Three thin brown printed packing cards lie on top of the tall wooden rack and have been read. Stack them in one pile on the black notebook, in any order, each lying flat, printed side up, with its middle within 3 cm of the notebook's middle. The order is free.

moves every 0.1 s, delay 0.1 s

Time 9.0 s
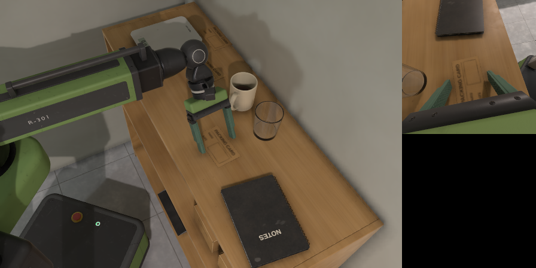C554 R511710398525587457414500449090e471652416

R500505500504500502500
R500504500504500502500
R500500500499500500500
hold
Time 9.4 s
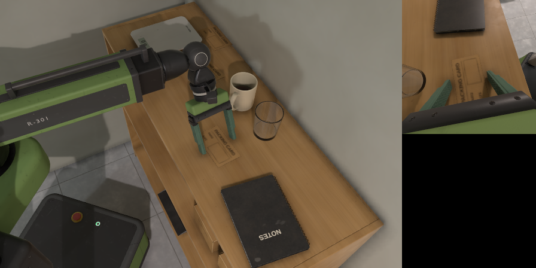C554 R511711398523589461414500449089e473652414

hold
hold
hold
hold
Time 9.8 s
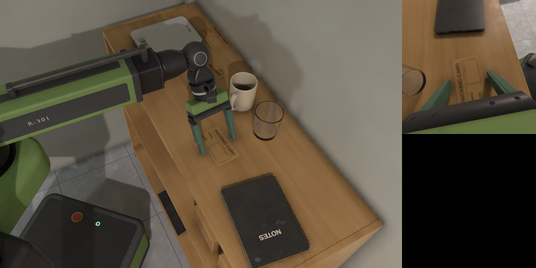C554 R511711398524588460414500449090e472652415

R501501500501500501500
R501501500501500501483
hold
hold
R501501500
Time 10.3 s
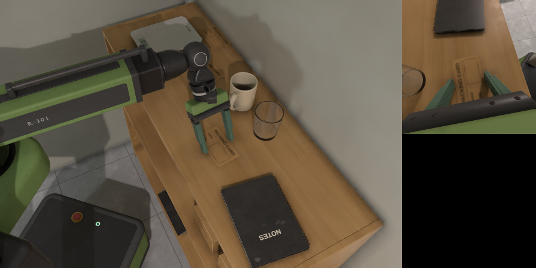C554 R511711398523589460414500449076e473652414

hold
R501501500500500500497
R501501500500500500497
R501501500500500500497
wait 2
R501498500498500499500
R501493499494500497500
R503486495490501494500
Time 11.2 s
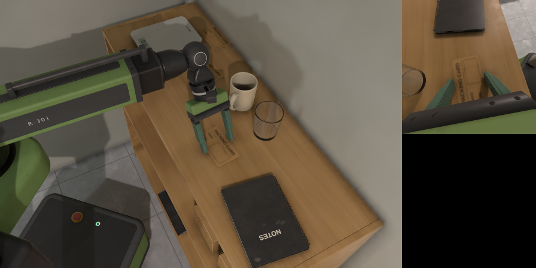C554 R511711398524588459414500449075e472652415

R505480489487502492500
R512480475487503493500
R518482462489504494500
R522488452493505496500
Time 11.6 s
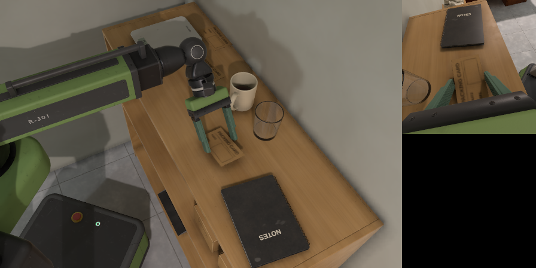C554 R514705392530579446413500451075e471652418

R524493447496506498500
R525497445498506499500
R526498443499506500500
R527499443500506500500
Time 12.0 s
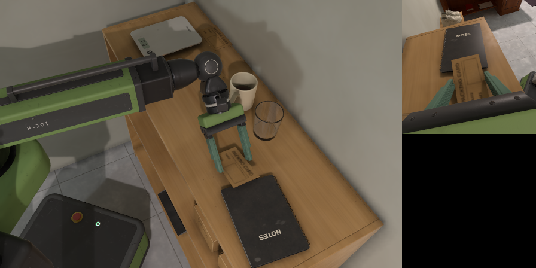C554 R522703374527576441409500458075e479652407

R526499443500506500500
R526499445500506499500
R525499447500505499500
R522500453500505500500
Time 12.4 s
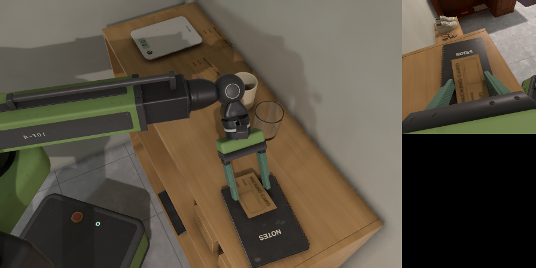C554 R531703353523576439406500465075e490652392

R518503462502504501500
R511507476505502502500
R506511488508501502500
R502511496508500502500
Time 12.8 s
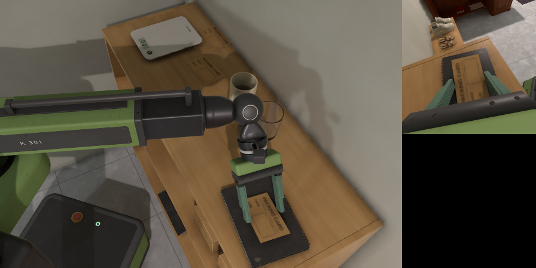C554 R537704341519578441405500469075e499652379

R501509499506500502500
R500505500504500501500
R500503500502500501500
hold
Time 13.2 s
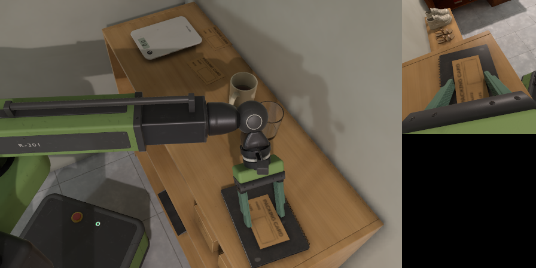C554 R537707340517583447405500469075e501652375

R500500500
hold
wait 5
R500500501500500500519
hold
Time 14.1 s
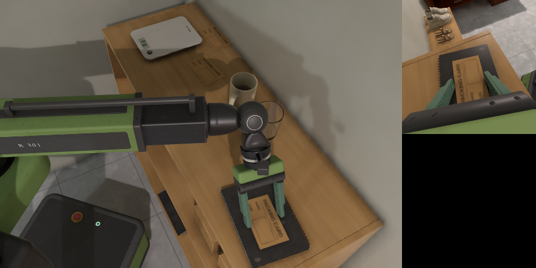C554 R537707340517583447405500469075e501652374

hold
hold
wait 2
R496495504497500499500
R490491511494499498500
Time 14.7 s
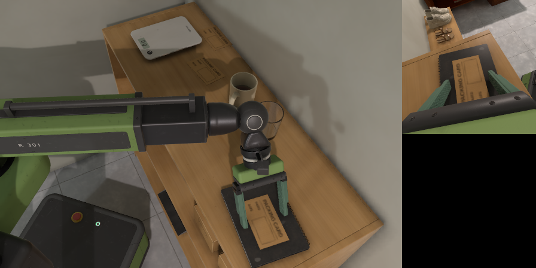C554 R537707340517583447405500469094e501652375

R479489524492498497500
R469490535493498498500
R462492546495497498500
R460494551497497499500
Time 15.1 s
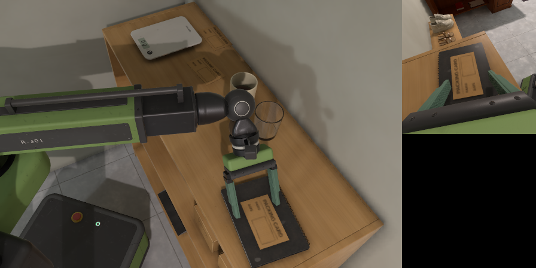C554 R533705346520579442405500468094e493652384

R460497555498497499500
R462499557499497500500
R464500559500497500500
R467500560500497501500
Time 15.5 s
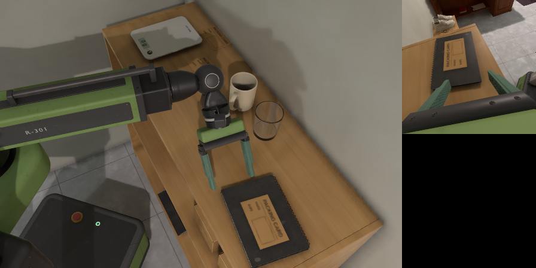C554 R517703366524576439407500464094e477652400

R470501562501497501500
R473501564501497501503
R476501566501496501500
R479501566501496501500
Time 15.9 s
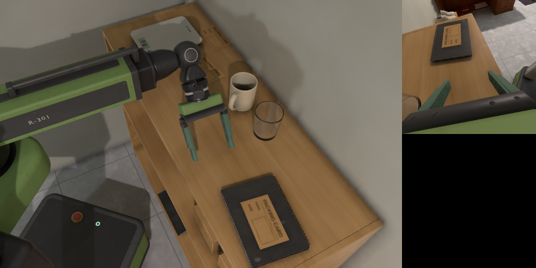C554 R506702388527575440408500460095e466652417

R482501567501496501500
R485501568501497501500
R489501570501497501500
R492501570501497501500
